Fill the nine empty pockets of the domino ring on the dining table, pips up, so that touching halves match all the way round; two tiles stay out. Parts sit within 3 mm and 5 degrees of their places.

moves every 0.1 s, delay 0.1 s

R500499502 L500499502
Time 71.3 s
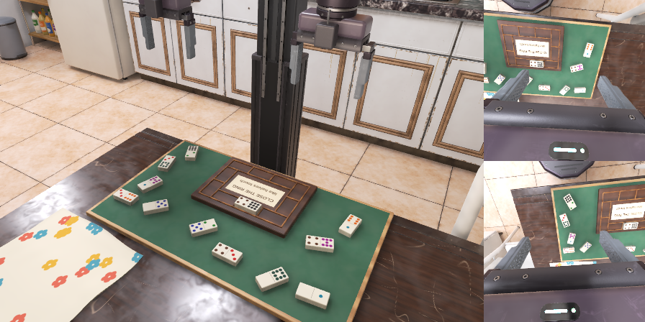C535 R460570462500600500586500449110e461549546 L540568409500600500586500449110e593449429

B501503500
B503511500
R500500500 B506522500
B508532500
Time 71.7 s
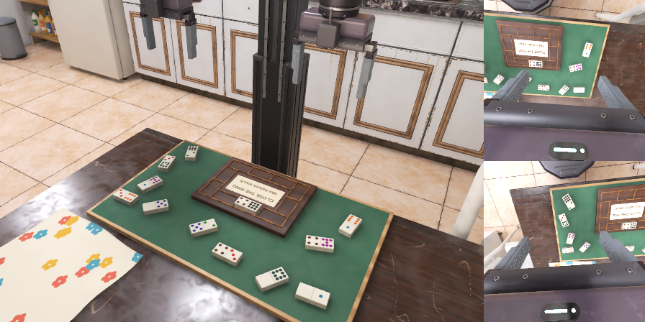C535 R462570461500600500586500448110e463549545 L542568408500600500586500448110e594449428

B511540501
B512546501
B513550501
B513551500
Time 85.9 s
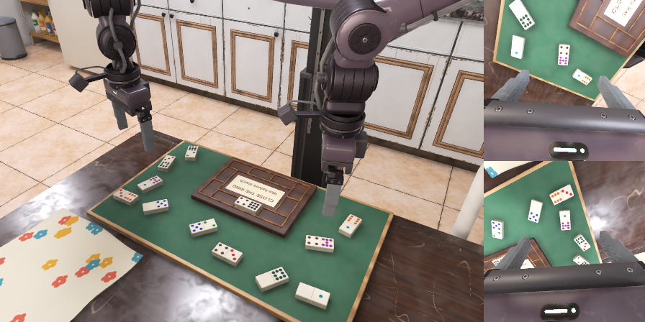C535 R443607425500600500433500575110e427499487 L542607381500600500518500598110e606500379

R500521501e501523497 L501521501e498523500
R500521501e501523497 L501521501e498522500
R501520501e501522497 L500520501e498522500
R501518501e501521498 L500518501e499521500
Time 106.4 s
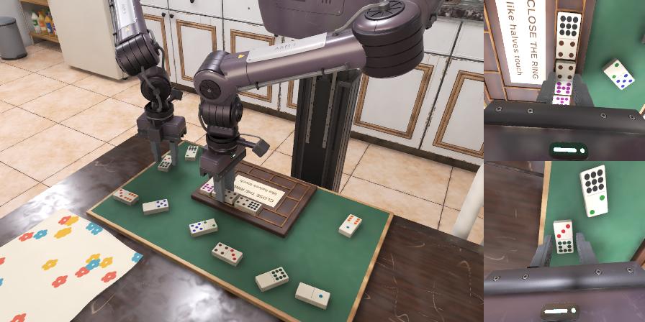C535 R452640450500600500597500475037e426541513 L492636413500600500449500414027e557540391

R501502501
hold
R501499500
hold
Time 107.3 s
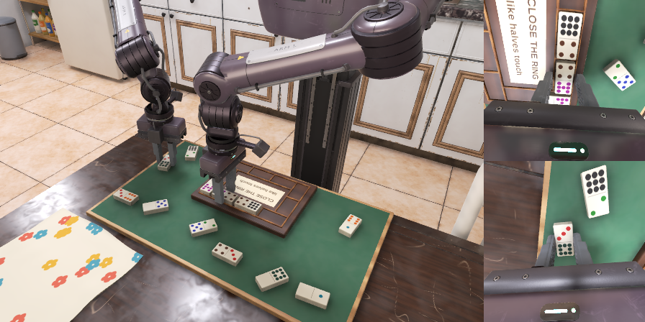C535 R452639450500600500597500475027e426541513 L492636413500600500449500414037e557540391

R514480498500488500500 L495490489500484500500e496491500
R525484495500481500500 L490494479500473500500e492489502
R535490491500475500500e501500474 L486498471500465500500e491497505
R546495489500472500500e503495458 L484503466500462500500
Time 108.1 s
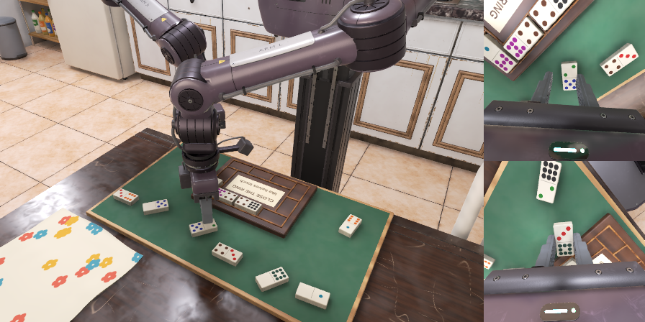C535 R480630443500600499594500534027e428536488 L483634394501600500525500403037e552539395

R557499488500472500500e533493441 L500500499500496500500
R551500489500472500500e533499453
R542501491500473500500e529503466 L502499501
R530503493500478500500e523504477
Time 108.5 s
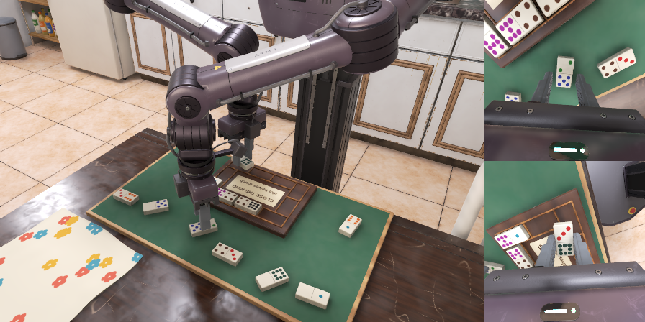C535 R504630438500600500571500570027e442534463 L481635392500600500536500407037e550540396

R520505496500484500500e517504485
R511504499500491499500e509502493
hold
hold
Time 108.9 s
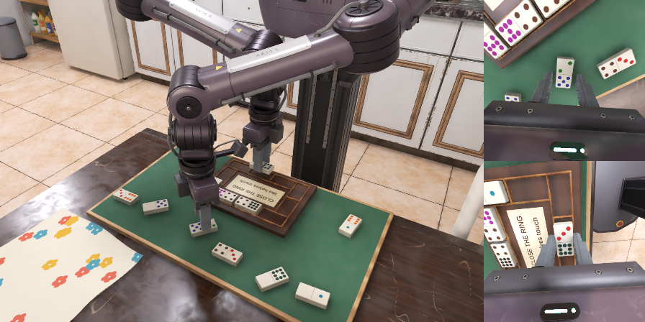C535 R514632436500600500551500586027e450535456 L482635392500600500536500407037e550540396

hold
hold
hold
R500500501
hold
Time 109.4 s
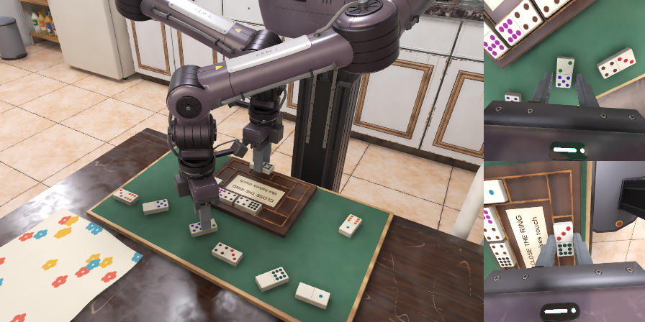C535 R514632436500600500551500586027e450535456 L482635392500600500536500407037e550540396

hold
hold
R501504501 L501504500
R500508501 L501509501
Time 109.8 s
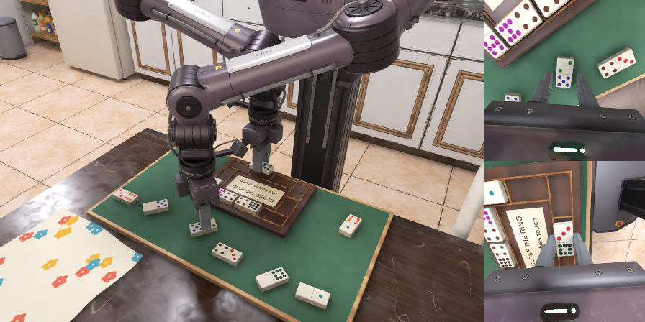C535 R514633436500600500551500586027e449535456 L482635392500600500536500407037e550540396

R500508501 L501510501
R500506500 L501508501
R501505500 L501506501
R501503501500500501510 L501504501500500500463
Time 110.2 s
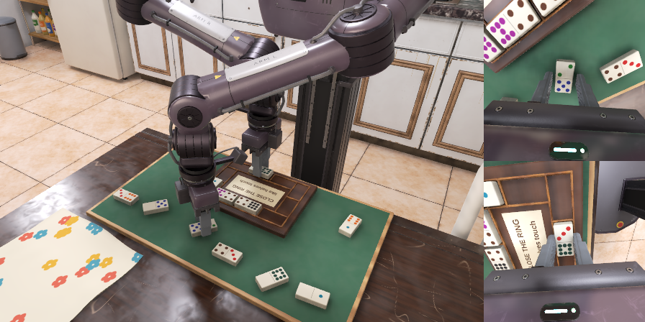C535 R514636436500600500551500586027e450537456 L482640392501600500536500407037e549542398

R501501501
L501500501
hold
hold
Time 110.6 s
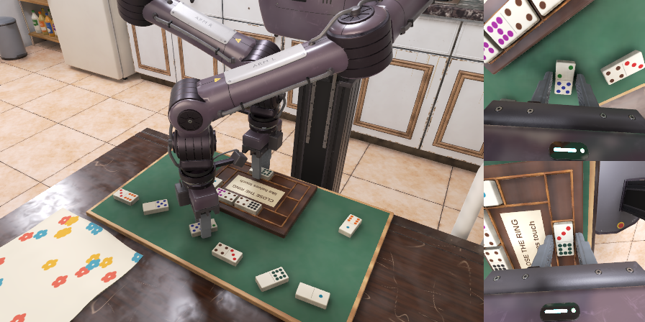C535 R514637436500600500551500586037e450538456 L481641392501600500536500407037e549543399

hold
hold
hold
R501498501 L502497501
R501491501 L502491501
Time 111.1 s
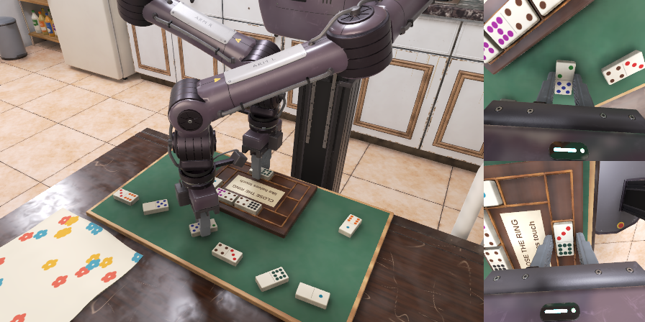C535 R514637436500600500551500586037e450538456 L481641392501600500536500407027e549543399

R500485501499501500500 L502483501500502501500
R496485503499505500500 L505479501500510501500
R490489507500510500500 L510480503500520500500
R482494513500517500500 L516485505500532499500
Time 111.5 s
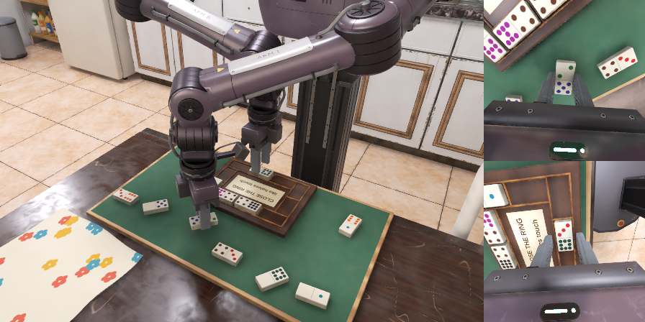C535 R513632436500600499554501584037e448536457 L482635392500600500529500404027e552540395

R475498518500522500500 L522491507500541500500
R467500523500523499500 L529496510500545500500e521486484
R461500526500524500500 L534498511500546500500e524484484
R459500529500524500500 L536499512500546500500
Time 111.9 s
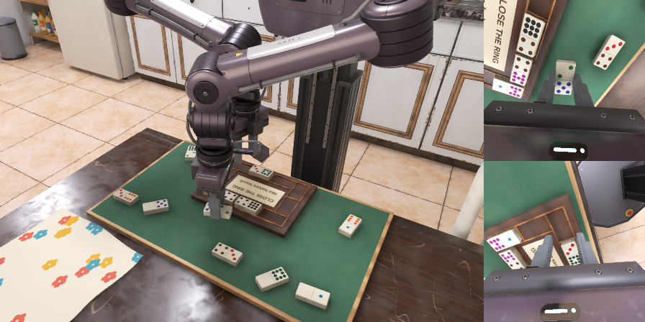C535 R502631443500600499577500564037e438535469 L491630395500600500472500404027e560534389

R458500529500523500500e474490554 L537499511500546500500
R458500528500523500500 L536499511500545499500
R459500527500524500500 L536500511500545499500
R465504524500524500500 L536500511500546500500
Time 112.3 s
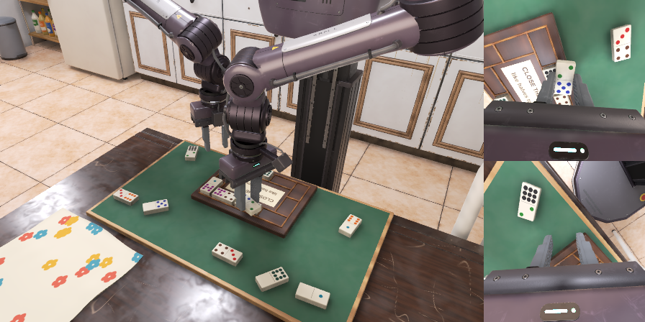C535 R483631456500600499595500532037e426531493 L507630400500600500416500445027e571527383

R472508520501523500500 L535499511501546500500e519485494
R480509514501518501500 L531500509501546500500e514483495
R487508509500513501500 L526502507500544500500
R494504504500507500500 L518505505500536500500
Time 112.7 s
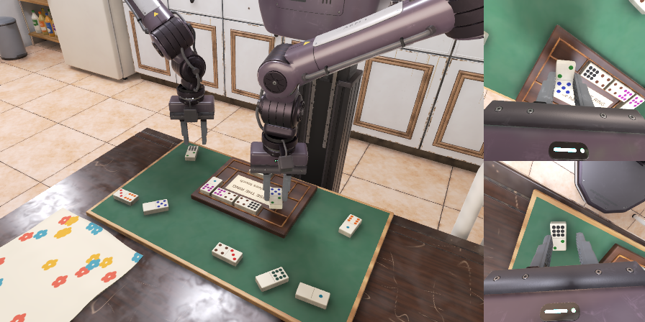C535 R469634465500600500600500499037e424530512 L522630404500600500401500513027e579521380

L512506503500526500500
L507503501500514500500
hold
hold
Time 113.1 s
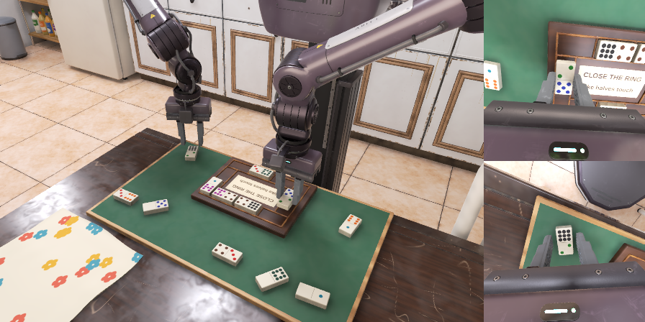C535 R467635466500600500600500493037e424530514 L527632406500600500414500551027e581519380

hold
L500500501
R501500500 L501501501
R501504500 L501505501
R500508500 L501509501500499500500
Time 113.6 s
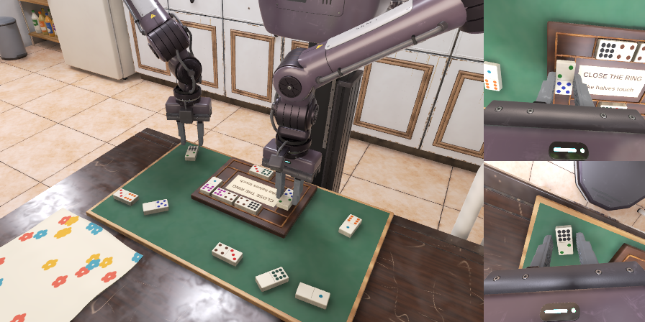C535 R467635465500600500600500493037e424530514 L527633406500600500414500551027e581519380

R500509501 L501509501
R501509501 L501506500
R501507500 L501504500
R501504500 L501503501
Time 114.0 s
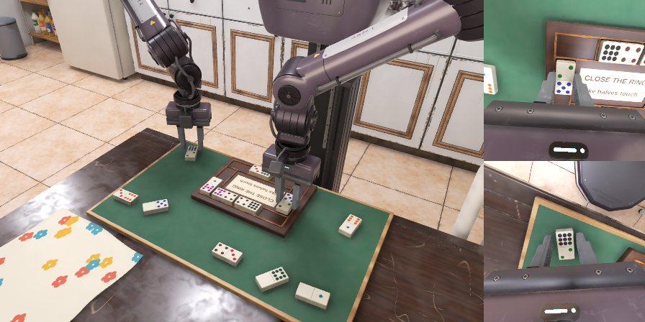C535 R467639466500600500600500493037e424532513 L527636406500600500414500551027e580522380

hold
R501500500
R501500500500500500463 L501500500500500500510
hold
hold
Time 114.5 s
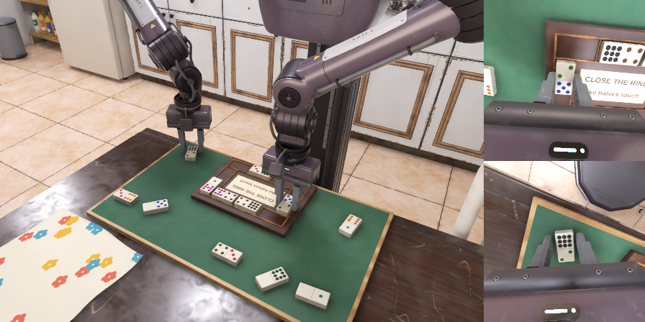C535 R467641465500600500600500493037e424533513 L527637406500600500414500551027e580522380

hold
hold
hold
R501497501 L502498501
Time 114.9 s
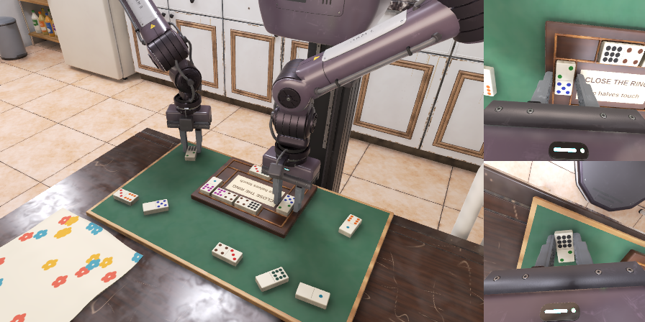C535 R467641465500600500600500493027e424533513 L527637406500600500414500551037e580522380

R501491501e499494500 L502491501
R502484499e499492499 L502484500
R505480496500496501500e499493494 L507485498500501500500
R509480490500492501500e498495487 L514490496500502500500
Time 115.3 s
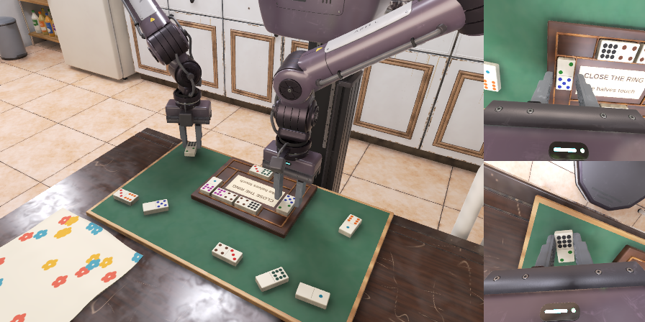C535 R468636465500600500600500494027e424531513 L528633406500600500414500551037e581520380

R515484481500488500500e500497473 L523494492500503500500e528500496
R520490473500484500500 L532498488500504500500e540506497
R526495465500482500500 L542500484501504500500e552508499
R531498459500482500500 L549501482500505500500e558506504
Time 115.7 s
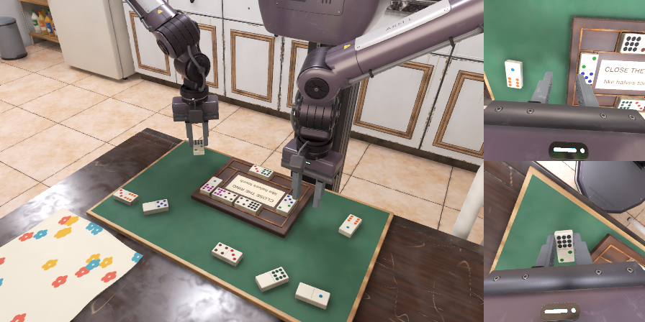C535 R474630455500600500599500515027e424529502 L539631402500600500417500555037e593519379

R533499457500482500500 L545504484500505501500e554506508
R533500458500482500500 L537509488500504500500e540509510
R531499458499483500500 L525509492500503500500e525507508
R530499457499483500500 L516507495500502500500e517506506
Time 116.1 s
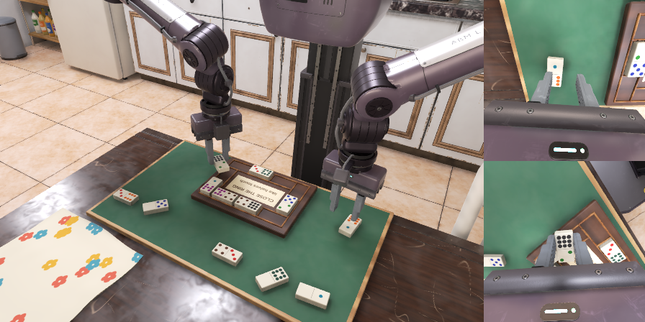C535 R489630436500600500591500542027e432532477 L557634395500600500420500561037e616523382

R530500458500482500500 L508504498e506504503
R531499457500482500500 Le501501500
R531499457499482500500
R530499459499482500500
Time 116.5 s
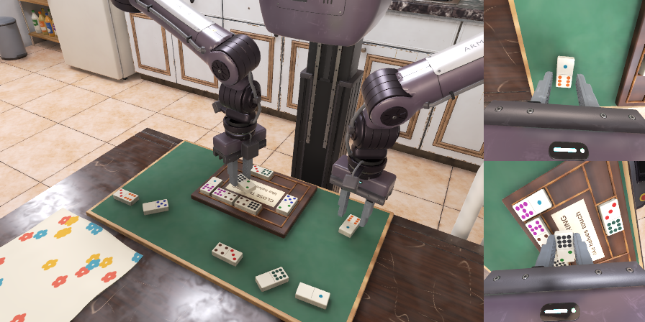C535 R503630417500600501576500565027e446532458 L560635394500600501421499562037e621524383

R526500465499483500500
R521501472499483500500
R514504481499486500500
R509505487499491500500
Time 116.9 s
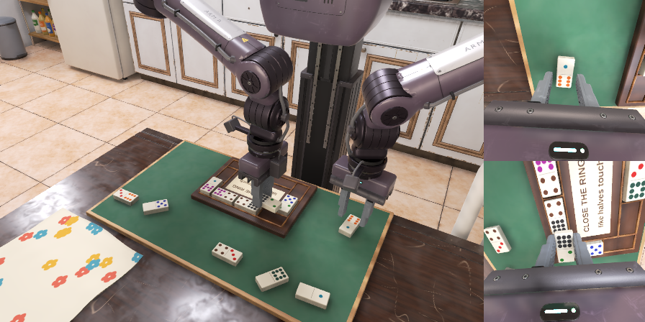C535 R514631402500600500556500583027e462532447 L560635394500600501421499561037e621524383

R504503494500495500500
hold
hold
hold
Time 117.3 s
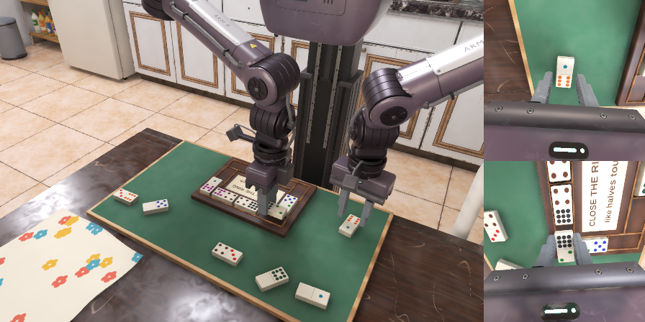C535 R516632399500600500551500586027e466532444 L560635394500600500421500561037e621524383

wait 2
R499500502 L499499502
hold
R499499502
hold
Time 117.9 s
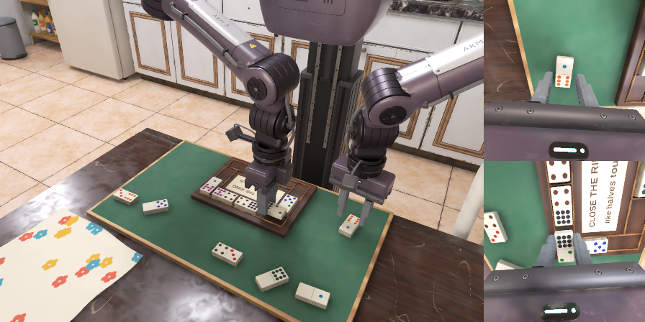C535 R515633399499600500551500586027e466532444 L560635394500600500421500561037e621524383

hold
R500504501 L500504501499501500500
R500509501500501500500 L500508500
R500509502 L500510500
R501507502 L500509500
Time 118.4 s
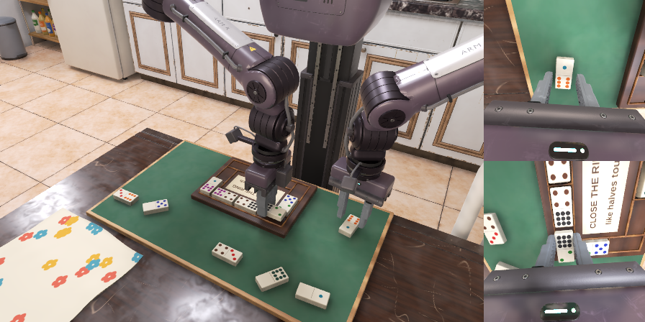C535 R515635399499600500552500586027e467534444 L560637394500600500422500562037e620525383

R500504501 L500506501
R500502501499500499510 L499503502500500500463
hold
R499500502500500500500 L500500501
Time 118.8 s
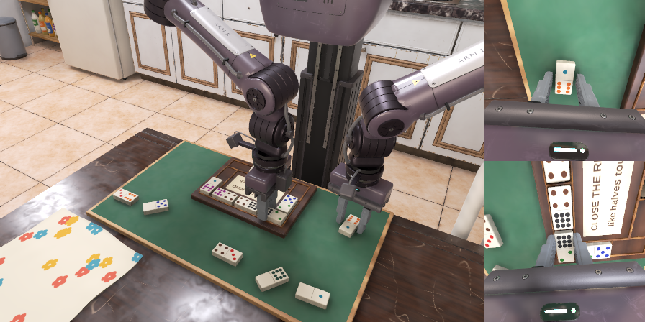C535 R515637399500600500552500586027e467535445 L560640394500600500422500562037e619527383

hold
hold
L500500501
R500498501
R500491501e499493499
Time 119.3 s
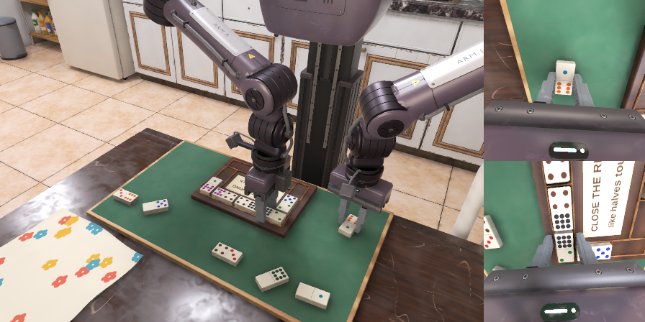C535 R515637399500600500552500586037e467535445 L560640394500600500422500562027e619527383

R499484501e497488499 L500498501
R493484502 L500492501
R486488505 L498484502
R476494508 L493479505
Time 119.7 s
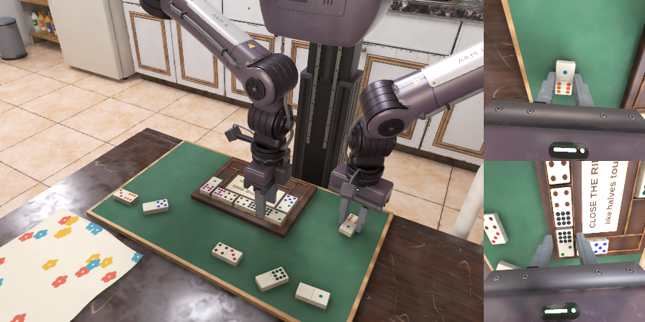C535 R514632399500600500552500586037e465531445 L560639394500600500422500562027e620526383

R466498509500499500500 L487480509500499499500
R455499511 L477485515500498499500
R447500513 L468491521500498500500
R444500514500499500500e469491526 L458495527500498500500e449504491
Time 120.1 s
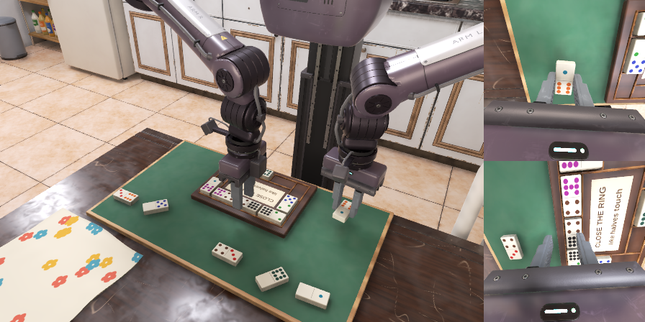C535 R500631403500600500551500586037e454529451 L554631397500600500421500561027e616524382

R444499514e472490526 L450498532500498500500e438507494
R445499514e475492526 L448499534500498500500e436511500
R445500514500499500500e478494526 L448500534500497501500e440511505
R445499513e481493525 L448499533500497501500
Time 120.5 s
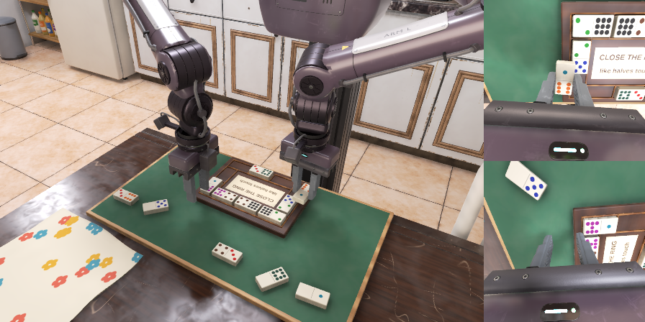C535 R475631408500600500550500586037e440525463 L533630410501600500419500558027e591527379

R446499514 L449499533500498500500
R445499513 L449499533500498500500
R447500513500499500500 L450499532500498501500
R454504511 L456500528500498501500
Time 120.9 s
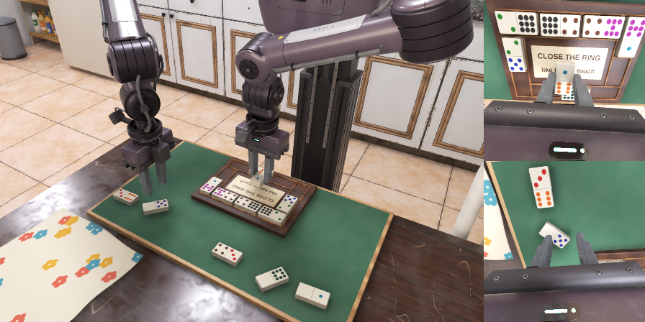C535 R450631414500600500549500587037e432522475 L510630424501600500416500555027e565532386

R463508509 L465502523500498500500
R475508507 L476504516500498501500
R485506504500499501500 L486505509500498501500
R494503502 L495504504
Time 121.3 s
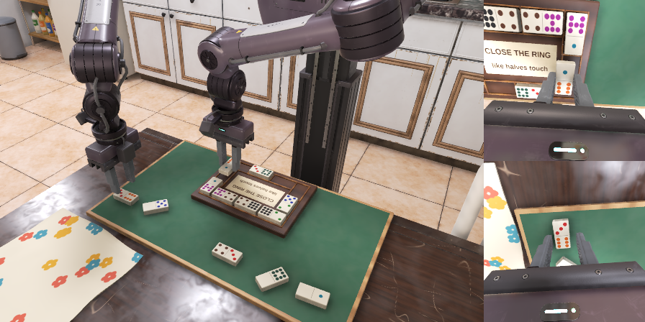C535 R432634418501600500549500587037e430524480 L493631434501600500415500552027e549535396

hold
R501499500 L501499500
hold
hold
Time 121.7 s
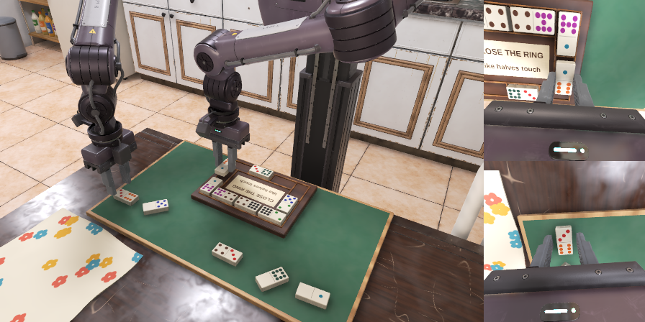C535 R431635418500600500548500588037e430524481 L492633435500600500414500551027e548536397

hold
R502499501
R503499500 L502499500
hold
hold
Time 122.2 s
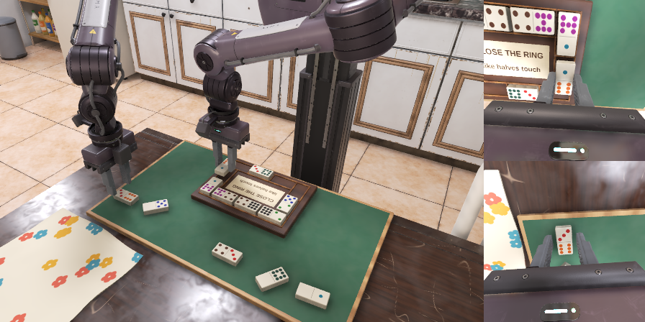C535 R431635418500600500548500588037e430524480 L492633435500600500414500551027e548536397

hold
R501504500 L502504500
R501508500e504502494 L502508499
R502510500 L502508500
R502508499 L502506500
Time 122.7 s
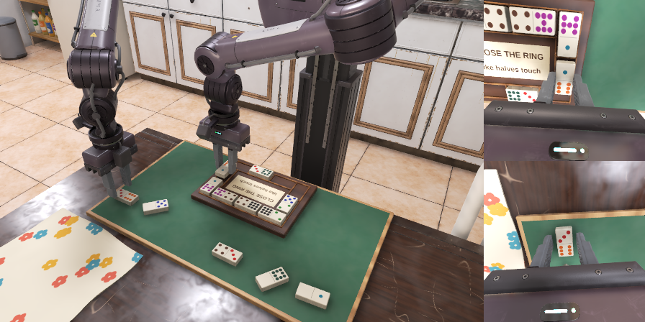C535 R431637418500600500548500588037e430525479 L492635435500600500414500551027e548537397

R501506501 L501504500
R500503501499500500463 L501502501500500500510
R501502501 L501501501
hold
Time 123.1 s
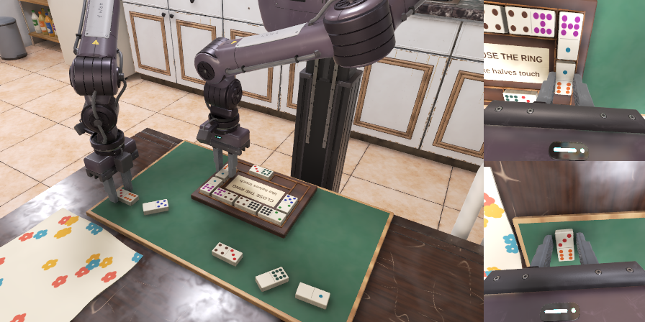C535 R431640418500600500548500588037e431526478 L492637435500600500414500551027e548538398

hold
hold
hold
hold
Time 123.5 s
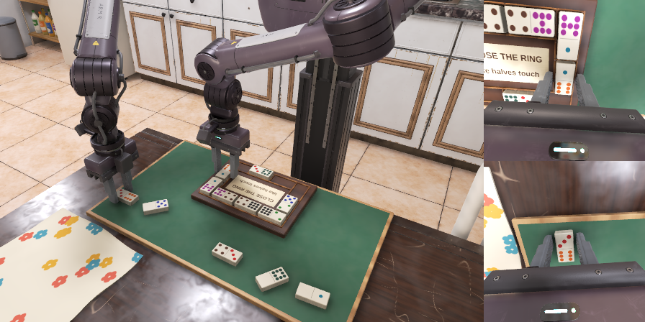C535 R431641418500600499548501588037e431526479 L492637435500600500414500551037e548538398

hold
hold
hold
R501497500 L502498500
R501490500 L502491500
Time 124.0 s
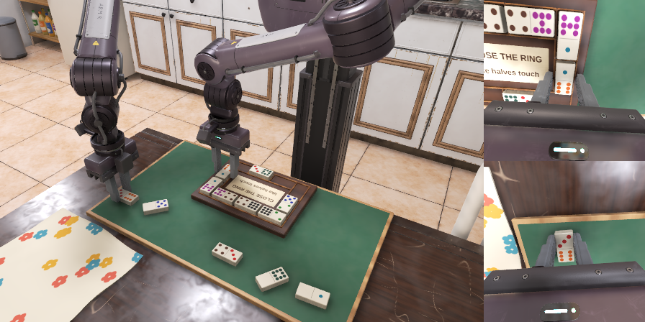C535 R431641418500600499548500588027e431526479 L492637435500600500414500551037e548538398

R502483501500499500500 L501484499
R506479502500491500500 L503485494500502500500
R512480504501480500500 L506490486500505500500
R520484506501468501500 L509495475500508500500
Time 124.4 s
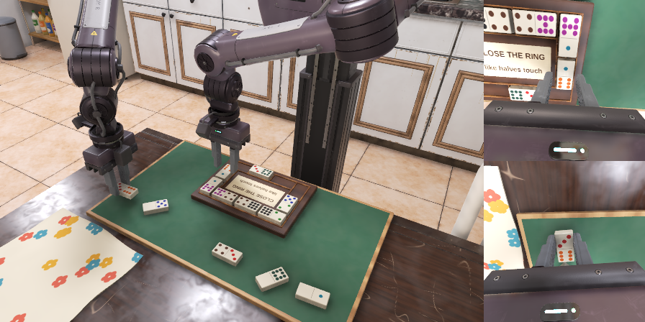C535 R432635418500600499543501590027e430523480 L492632434500600500415500553037e549535396

R527490508500460501500 L513498465500510500500
R535495511500456500500 L516499453500511500500e522486483
R540498513500455500500e501497498 L518500445500511500500
R543499514500456500500e499505501 L519499442500511501500
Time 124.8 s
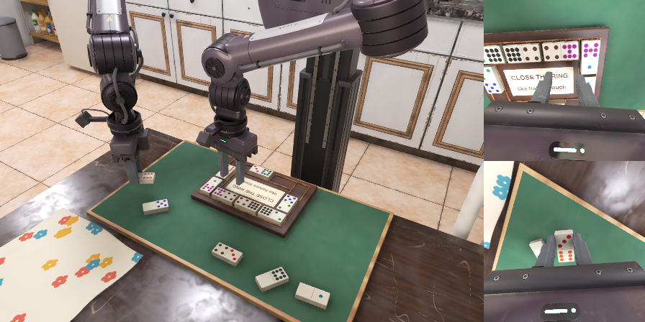C535 R443630421500600500487500599027e429517481 L497631419501600500423500564037e557530389

R543500515500456500500e501505497 L520499443500511501500
R543499514500456500500 L520499443500511500500
R543499514500455500500e505504488 L520500442499511500500
R543500514500455500500e506506487 L519500442499511500500
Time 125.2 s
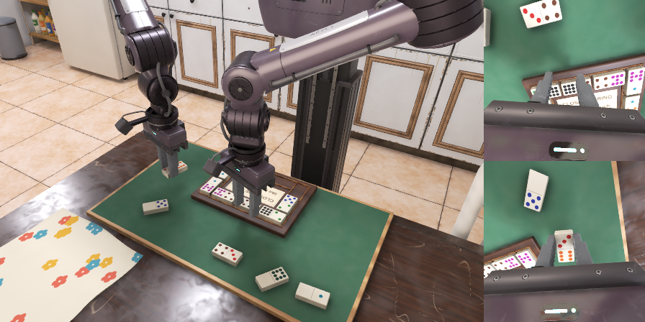C535 R461630428500600500427500568027e430518480 L505631393500600501435500576037e570525383

R543499514500456500500 L518500444500512500500
R542499513500456500500 L517504452500512500500
R542499514501456500500 L514507461500511500500
R543500515501456500500 L510508472500509500500
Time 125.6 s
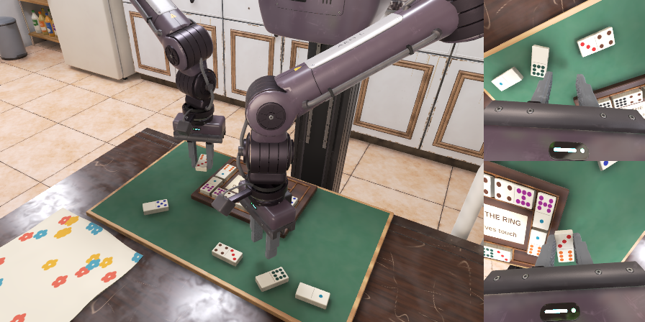C535 R480630433500600499400500506027e433518473 L513632368500600500450500587037e575523381

R541500514500455500500e521497471 L506507483499506500500
R536500512500455499500e521496474 L503504492499503500500
R530501510500457499500e520496478
R521504508500466500500
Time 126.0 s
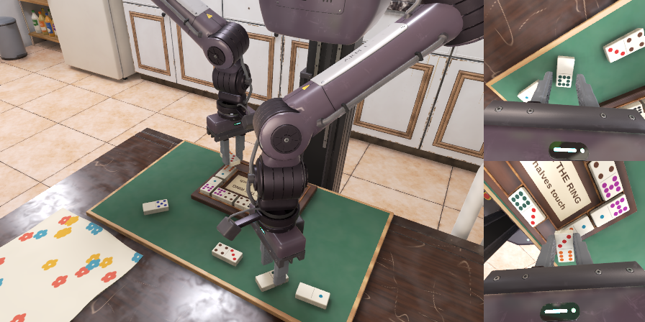C535 R498630439500600500420500441027e442517461 L516635359500600500459500591037e575524381

R513505505500476500500
R506504503500487500500
hold
hold
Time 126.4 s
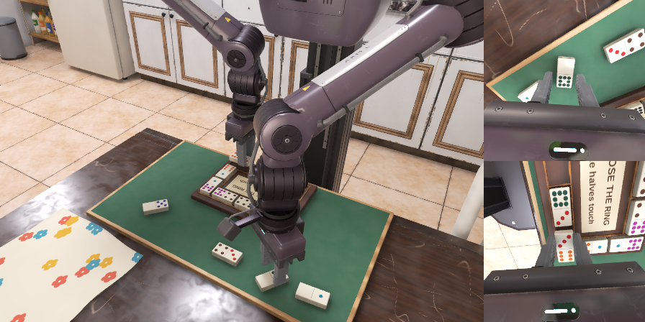C535 R504632442500600500448500414027e448517455 L516635359500600500459500591037e575524381

hold
hold
hold
L501499502
R499500501
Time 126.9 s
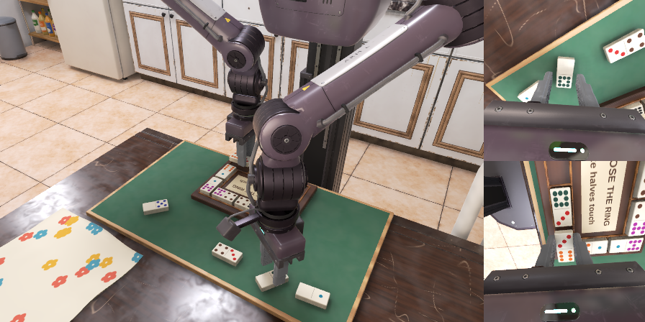C535 R504632441500600500448500414027e448517455 L516635359500600500459500591037e575524381

hold
L500499501
hold
R501500501 L500500501
R501504501500499500500 L500504501
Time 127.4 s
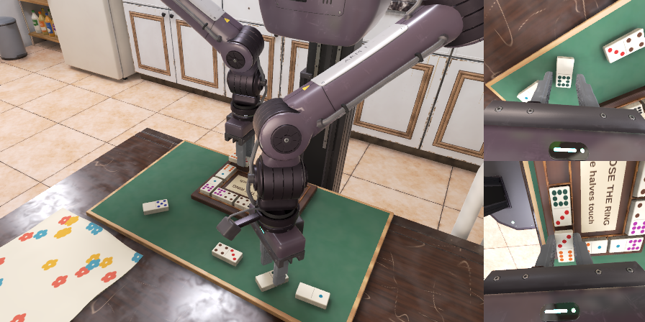C535 R504633442500600500448500414027e448517456 L516635359500600500459500591037e575524381

R500508501 L500508502
R500508501 L501509502
R500506501 L501508501
R500504501 L500506500
